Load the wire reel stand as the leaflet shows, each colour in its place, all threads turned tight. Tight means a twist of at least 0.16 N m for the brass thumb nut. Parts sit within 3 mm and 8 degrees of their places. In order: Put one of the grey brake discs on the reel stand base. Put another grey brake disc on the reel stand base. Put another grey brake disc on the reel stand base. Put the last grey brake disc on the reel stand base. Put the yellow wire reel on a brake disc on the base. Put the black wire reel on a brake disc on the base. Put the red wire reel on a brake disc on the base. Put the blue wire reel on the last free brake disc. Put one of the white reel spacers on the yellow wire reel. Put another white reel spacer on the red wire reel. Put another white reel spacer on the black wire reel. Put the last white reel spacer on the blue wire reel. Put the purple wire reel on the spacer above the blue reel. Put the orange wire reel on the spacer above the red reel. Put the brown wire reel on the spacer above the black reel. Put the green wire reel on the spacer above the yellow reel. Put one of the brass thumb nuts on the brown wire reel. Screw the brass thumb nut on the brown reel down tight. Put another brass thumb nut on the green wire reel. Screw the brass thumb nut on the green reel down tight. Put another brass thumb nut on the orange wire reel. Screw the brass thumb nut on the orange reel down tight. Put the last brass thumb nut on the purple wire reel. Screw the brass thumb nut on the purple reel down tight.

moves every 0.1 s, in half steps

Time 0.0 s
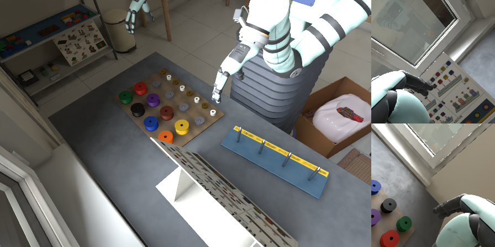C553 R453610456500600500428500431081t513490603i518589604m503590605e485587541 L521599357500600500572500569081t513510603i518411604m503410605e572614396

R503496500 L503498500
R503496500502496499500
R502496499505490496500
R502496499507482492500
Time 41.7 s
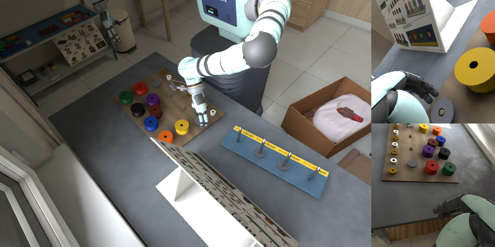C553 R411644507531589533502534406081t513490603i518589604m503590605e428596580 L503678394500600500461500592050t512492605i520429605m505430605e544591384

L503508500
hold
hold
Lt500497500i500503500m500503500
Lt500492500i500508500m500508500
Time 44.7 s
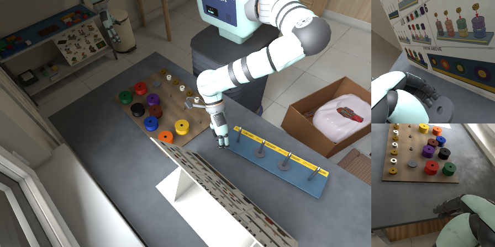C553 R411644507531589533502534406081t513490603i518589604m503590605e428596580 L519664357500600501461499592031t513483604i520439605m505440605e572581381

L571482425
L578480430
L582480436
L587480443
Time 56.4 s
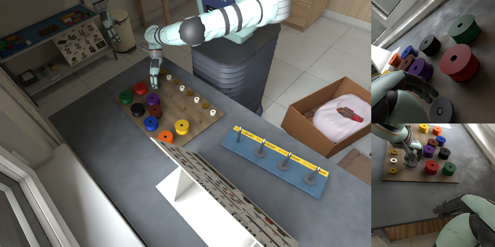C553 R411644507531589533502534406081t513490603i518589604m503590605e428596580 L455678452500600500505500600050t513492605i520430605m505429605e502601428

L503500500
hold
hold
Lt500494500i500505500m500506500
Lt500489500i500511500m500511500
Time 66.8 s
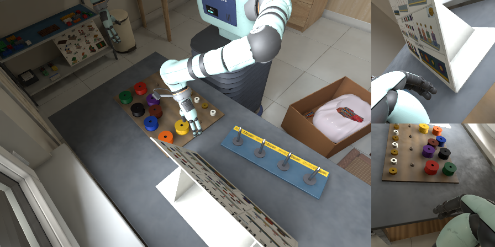C553 R411644507531589533502534406081t513490603i518589604m503590605e428596580 L491664377501600500446501584066t513500605i520422606m506421605e544587385

L460514557501526502500
L477516537501522502500
L492518519501516502500
hold
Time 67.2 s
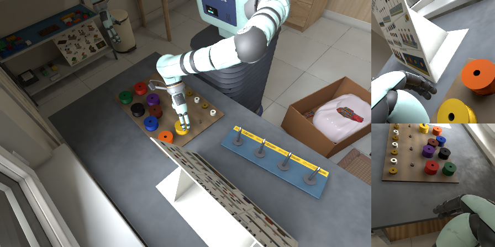C553 R411644507531589533502534406081t513490603i518589604m503590605e428596580 L485668386500600500461500592066t513500605i520422606m506421605e538590387

hold
L503498500
hold
L503500500
L502512499
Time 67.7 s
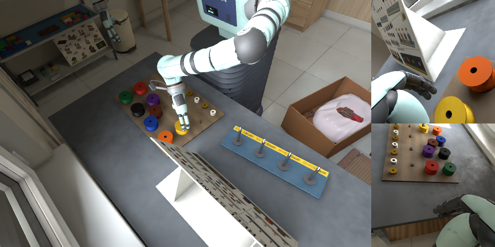C553 R411644507531589533502534406081t513490603i518589604m503590605e428596580 L485669387500600500462500592066t513500605i520422606m506421605e538590387

L502526499
L503528498
L503520498
L503514500
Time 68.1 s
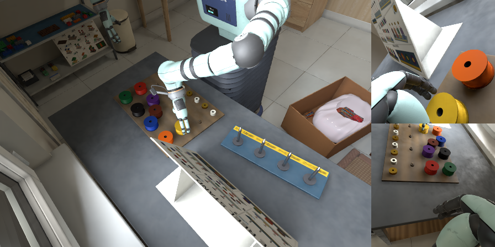C553 R411644507531589533502534406081t513490603i518589604m503590605e428596580 L485675386500600500461500592066t513500605i520422606m506421605e537594387

L504508502
hold
hold
Lt500498500i500502500m500503500
Lt500493500i500507500m500508500
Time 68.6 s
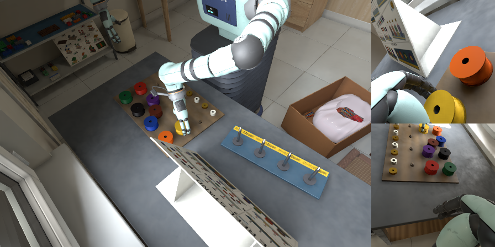C553 R411644507531589533502534406081t513490603i518589604m503590605e428596580 L485676386500600500461500592065t513500605i520422606m506422605e537595387

L502498499t500489500i500511500m500511500
Lt500499500i500499500m500501500
Lt500495500i500501500m500501500
Lt500490500i500503500m500503500
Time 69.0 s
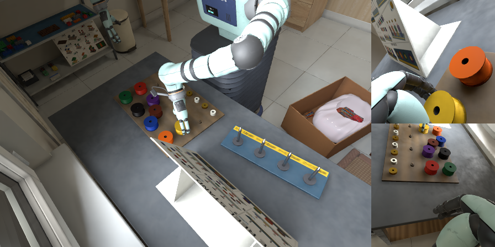C553 R411644507531589533502534406081t513490603i518589604m503590605e428596580 L485676386500600500461500592053t513493605i520427606m506428605e537595387

Lt501486499i500507500m500507499
hold
Lt501488499i499507500m499508499
Lt500487498i499508499
hold
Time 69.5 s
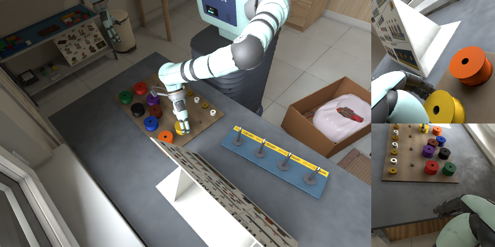C553 R411644507531589533502534406081t513490603i518589604m503590605e428596580 L485676386500600500461500592049t513492605i520429605m505430605e537595387

L503494500
L507476492
L515460479
L531456455
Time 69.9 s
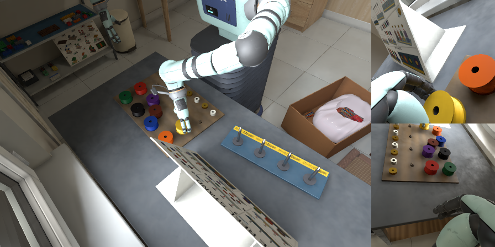C553 R411644507531589533502534406081t513490603i518589604m503590605e428596580 L487671383500600500462500592049t512492604i520430605m505430605e539592386

L546458431
L557464423
L563466424e571484482
L570466430497500500500e576484486
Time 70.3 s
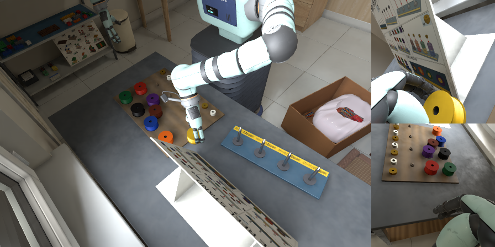C553 R411644507531589533502534406081t513490603i518589604m503590605e428596580 L499663366500600500462499592049t512492604i520430605m505430605e555586382

L576466438e576482491
L581466448e579482496
L588466457
L595466470
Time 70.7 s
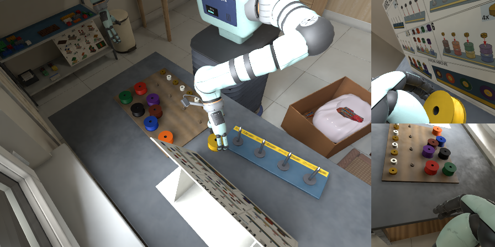C553 R411644507531589533502534406081t513490603i518589604m503590605e428596580 L518656354500600500462500592049t512492604i520430605m505430605e574581381

L597466480
L597468490
L597468500
L597470510
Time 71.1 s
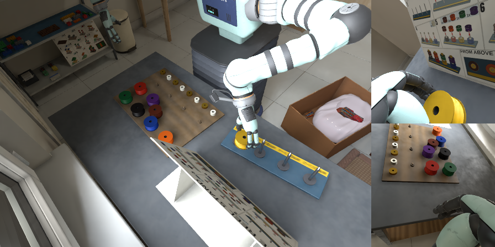C553 R411644507531589533502534406081t513490603i518589604m503590605e428596580 L539650353499600499462500592049t512492604i520430605m505430605e597578386

L594474515
L576488516
L556502515
L532510509
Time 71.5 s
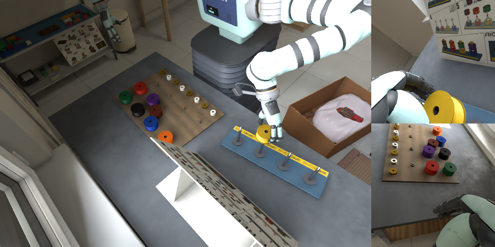C553 R411644507531589533502534406081t513490603i518589604m503590605e428597580 L554649356499600499462500592049t512492604i520430605m505430605e613578394

L511512504502500499500
L503506500
hold
hold
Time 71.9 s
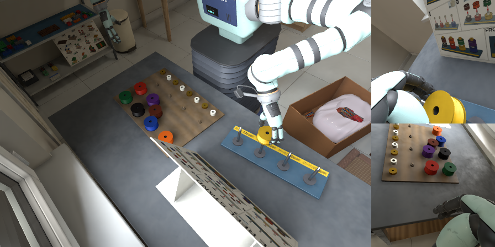C553 R411644507531589533502534406081t513490603i518589604m503590605e428597580 L555650355500600500462500592049t512492604i520430605m505430605e614579394

hold
hold
hold
L500496503
hold
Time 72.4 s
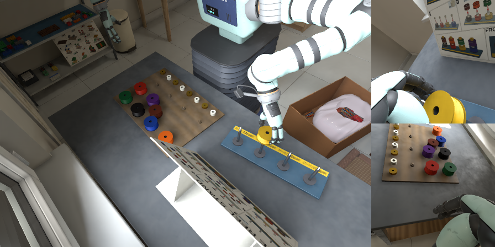C553 R411644507531589533502534406081t513490603i518589604m503590605e428597580 L555650356500600500462500592049t512492604i520430605m505430605e614579394

hold
hold
L501504502
L503510500
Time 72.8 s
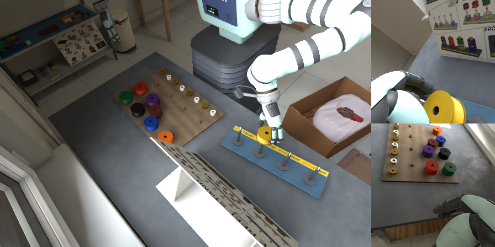C553 R411644507531589533502534406081t513490603i518589604m503590605e428596580 L555651356500600500462500592049t512492604i520430605m505430605e614579394

L502514499
L500516500
L501516502
L502512503
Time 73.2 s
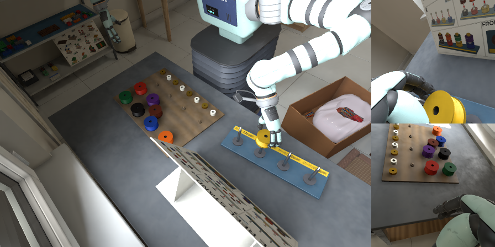C553 R411644507531589533502534406081t513490603i518589604m503590605e428597580 L555656355500600500462500592049t512492604i520430605m505430605e612579393

L501504502
L501498502
hold
Lt501486499i499506500m501507498
L501498502
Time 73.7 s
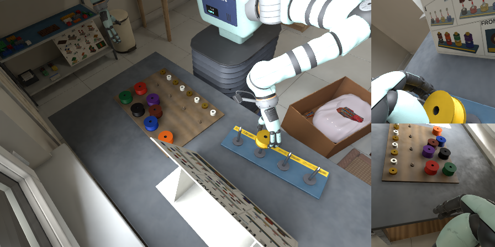C553 R411644507531589533502534406081t513490603i518589604m503590605e428596580 L555656355500600500462500592049t512492604i519430605m505430605e612580393

L501510502
L501526502
L501544502
L501556502
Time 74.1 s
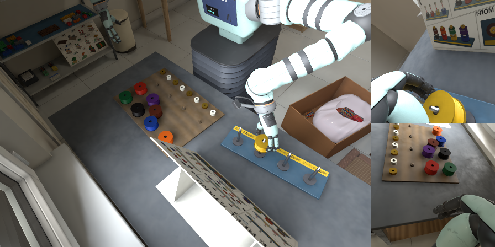C553 R411644507531589533502534406081t513490603i518589604m503590605e428597580 L555664355500600500462500592049t513492604i519430605m506430605e609581391

L501554502
L503542500
L503526500
L501514502t501490500i500505500m500505500
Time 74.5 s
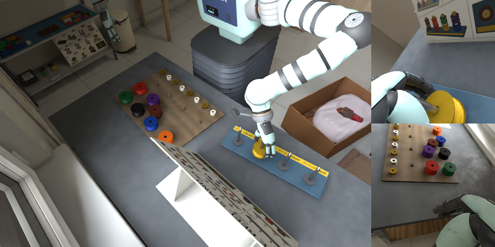C553 R411644507531589533502534406081t513490603i518589604m503590605e428596580 L555673355500600500462500592049t513492604i519430605m506430605e605584387

L501504502t500497500i500502500m500502500
Lt500501500i500499500m500499500
Lt500501500i500498500m500499500
Lt500501500i500498500m500498500
Lt500502500i500497500m500498500
Lt500504500i500496500m500496500
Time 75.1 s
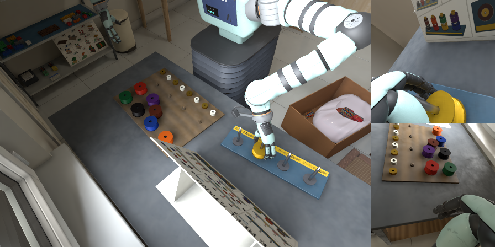C553 R411644507531589533502534406081t513490603i518589604m503590605e428596580 L555674355500600500462500592055t512495605i520426605m506427605e604584387

Li500497500
hold
hold
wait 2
L501474502500502500500t500502500i500497500m499497500
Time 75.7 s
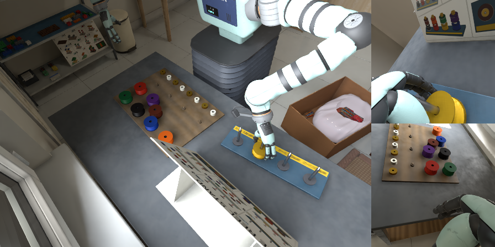C553 R411644507531589533502534406081t513490603i518589604m503590605e428596580 L555673355500600500462500592061t512498605i520424605m506424605e604584387

L501446502
L501420502500504500500
L494406502500506500500m500499500
L464426499500506500500
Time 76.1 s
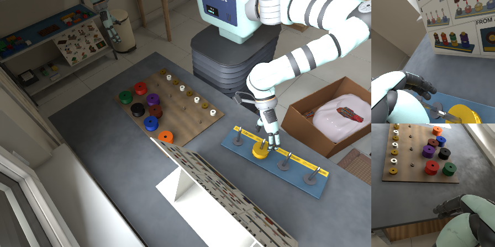C553 R411644507531589533502534406081t513490603i518589604m503590605e428596580 L553656355500600500465500594065t512500605i520421605m505422605e612580392

L430456497500506500500e445488473
L407484499e415490459
L398500503500504500500e402498458
L396506510500506500500e399500465
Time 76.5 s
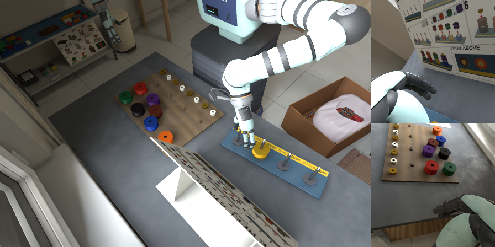C553 R411644506531589533502534406081t513490603i518589604m503590605e428597579 L532654356500600500469500595066t512500605i520421605m505422605e596578385

L399506518498506501500
L401504524498506501500
L401504528500506500500
L402506533501506502500
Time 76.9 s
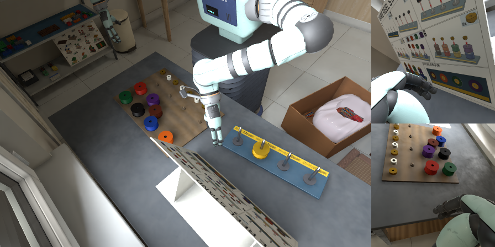C553 R411644507531589533502534406081t513490603i518589604m503590605e428596580 L509655361501600500473500596066t512500605i520421605m505422605e573579381

L405508540500506503500
L413508550498506501500
L419506562498506501500
L426506572500506503500
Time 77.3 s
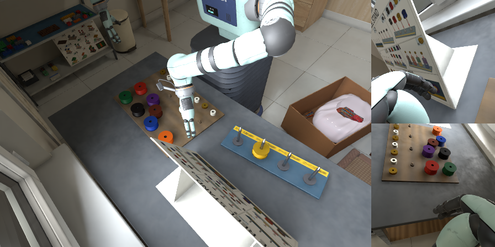C553 R411644507531589533502534406081t513490603i518589604m503590605e428596580 L490658374501600499477501597066t512500605i520421605m505422605e553582383

L433508577501506502500
L435508580501506502500
L437508579500506500500
L432510576500506500500
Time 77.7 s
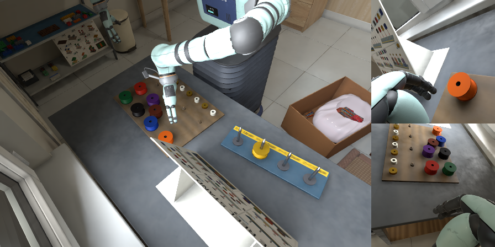C553 R411644507531589533502534406081t513490603i518589604m503590605e428596580 L475660391501600500481501598066t512500605i520421605m505422605e535584390

L424510566501506502500
L416508555501506502500
L410506547500506503500
L409506545500506503500e430540564
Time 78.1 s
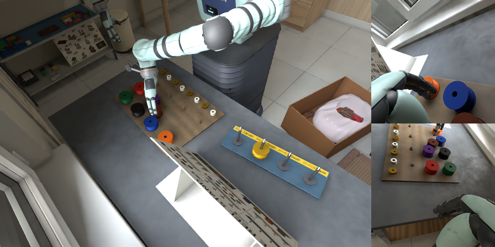C553 R411644507531589533502534406081t513490603i518589604m503590605e428596580 L455663404501600500485500599066t512500605i520421605m505422605e518589402

L411508544500506503500
L423512534500506503500
L440514527500506503500
L465516516500506503500
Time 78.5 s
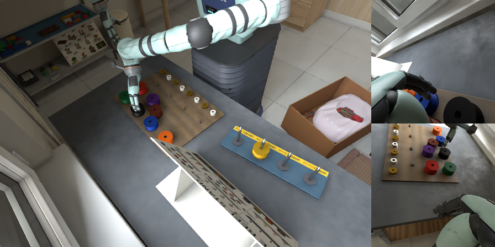C553 R411644507531589533502534406081t513490603i518589604m503590605e428596580 L439667412501600500489500599066t512500605i520421605m505422605e506597418

L485516506
L497510500
L503502498498502501500
hold
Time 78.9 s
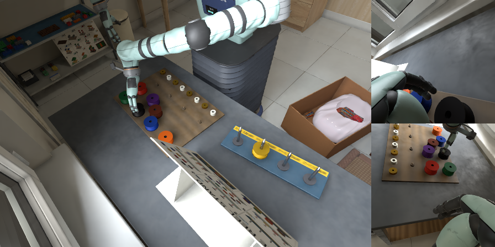C553 R411644507531589533502534406081t513490603i518589604m503590605e428596580 L437669412500600500491500600066t512500605i520421605m505422605e505600420

hold
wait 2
L504496499
L506496498
hold
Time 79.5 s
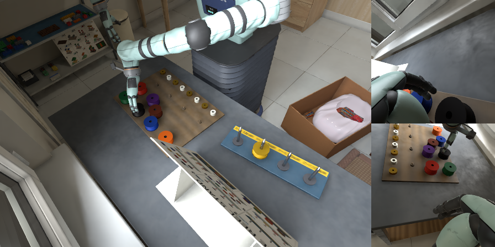C553 R411644507531589533502534406081t513490603i518589604m503590605e428596580 L438669412500600499491501600066t512500605i520421605m505422605e505599420

hold
hold
L503512500
L503526500
L502526499
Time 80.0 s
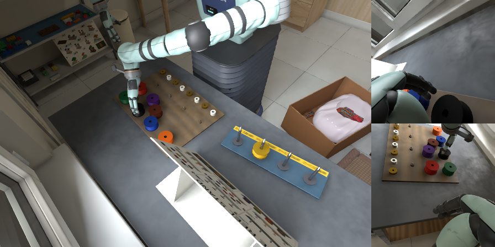C553 R411644507531589533502534406081t513490603i518589604m503590605e428596580 L438672412500600499491501600066t512500605i520421605m505422605e505602420

L503520500
L503512500
L504506499
hold
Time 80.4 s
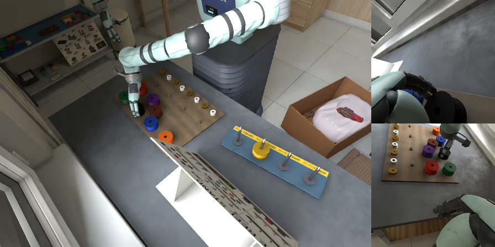C553 R411644507531589533502534406081t513490603i518589604m503590605e428596580 L438676412500600499491501600066t512500605i520421605m505422605e504605421

hold
L503496500
Lt500495500i500505500m500506500
L503498500t500489500i500510500m500511500
Lt500489500i500511500m500511500
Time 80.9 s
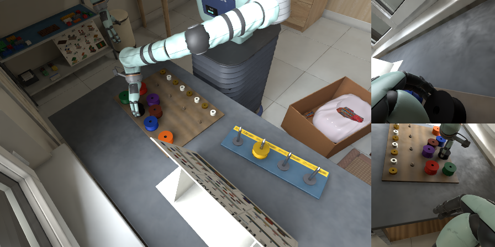C553 R411644507531589533502534406081t513490603i518589604m503590605e428596580 L438676412500600499491501600052t512493605i520428606m505429605e504605421

Lt500496500i500501500m500501500
Lt501493500i500501500m500502500
Lt501487499i500504500m500504499
hold
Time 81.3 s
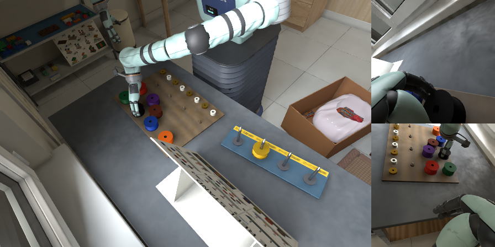C553 R411644507531589533502534406081t513490603i518589604m503590605e428596580 L438676412500600499491501600049t513491605i520428606m505429605e504605421

Lt500487499i499508500m500508499
Li499509499
Lm500509498
Lt501486498
L503484500
L506460501i500506500m500506499
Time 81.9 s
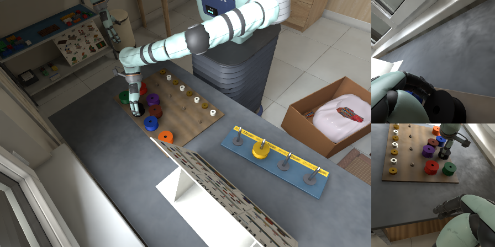C553 R411644507531589533502534406081t513490603i518589604m503590605e428596580 L438675412500600499491501600048t513492605i520430605m505431605e504604421

L518442494500498500500
L540434480
L565444467502498499500
L585466457502496499500e558466424
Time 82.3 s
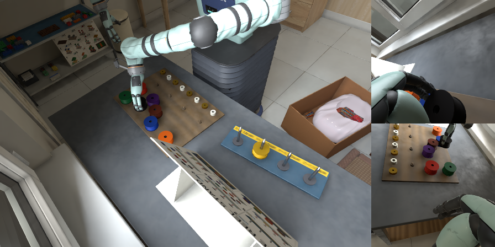C553 R411644507531589533502534406081t513490603i518589604m503590605e428596580 L445663408500600499490501599049t513491604i520429605m505430605e510592411

L593482451e567476426
L596486448
L596486448502496499500
L593484448
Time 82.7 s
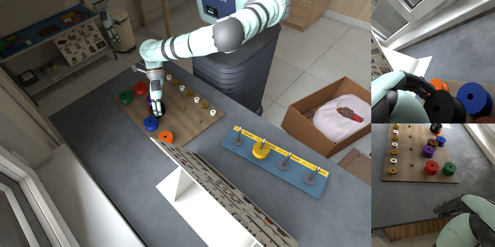C553 R411644507531589533502534406081t513490603i518589604m503590605e428596580 L466660397499600500488500599048t513491604i520429605m505430605e527586395

L587484440
L580486426499496498500
L573486421
L572486422
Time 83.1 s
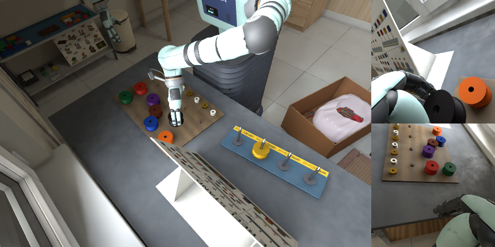C553 R411644507531589533502534406081t513490603i518589604m503590605e428596580 L483658381499600500486500599048t513491604i520429605m505430605e545581386

L573486424500498497500e579500476
L577486426502496499500
L583486431500496500500
L584488435
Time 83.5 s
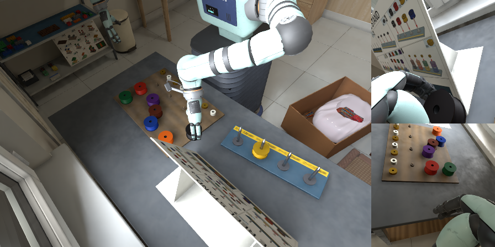C553 R411644507531589533502534406081t513490603i518589604m503590605e428596580 L499655364500600500484500599048t513491604i520429605m505430605e564580381

L586488438
L590488443500498500500
L592486449500496500500
L594486452
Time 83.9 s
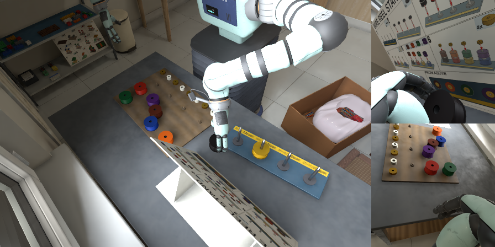C553 R411644507531589533502534406081t513490603i518589604m503590605e428596580 L519653351500600501482499598048t513491604i520429605m505430605e584579382

L596486458499498498500
L600486463499496498500
L601488468
L601488472500498500500
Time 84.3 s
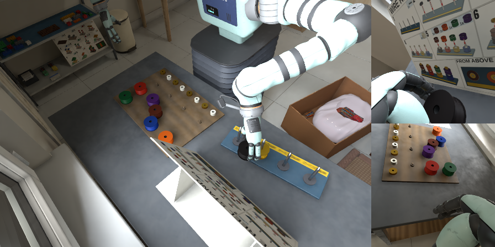C553 R411644507531589533502534406081t513490603i518589604m503590605e428596580 L540651342500600500481500598048t513491604i520429605m505430605e603579388

L603486478500498500500
L604486483499496498500
L605486487t500486499i499508500m500507499
L603484488500498500500
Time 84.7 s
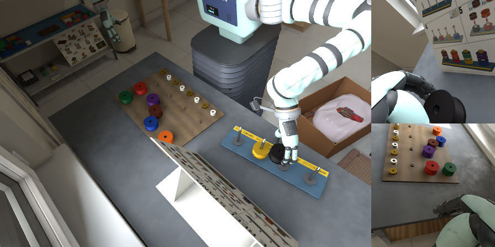C553 R411644507531589533502534406081t513490603i518589604m503590605e428596580 L564649337500600500479500598048t513491604i520429606m505430605e619579398

L602484484500498500500e553508548
L601484475
L584494472500496500500
L564508475
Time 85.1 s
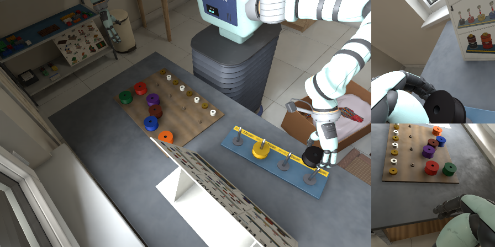C553 R411644507531589533502534406081t513490603i518589604m503590605e428597580 L585647332500600500477500597049t512491605i520430606m505430605e629580407

L540514483
L518514491499498498500
L504508499
hold
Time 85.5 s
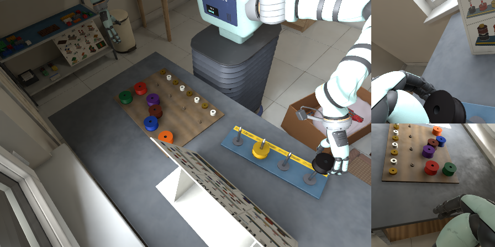C553 R411644506531589533502534406081t513490603i518589604m503590605e428597579 L590650329500600500476500597049t512491605i520430606m505430605e629580407

hold
L501496502
hold
L501500502
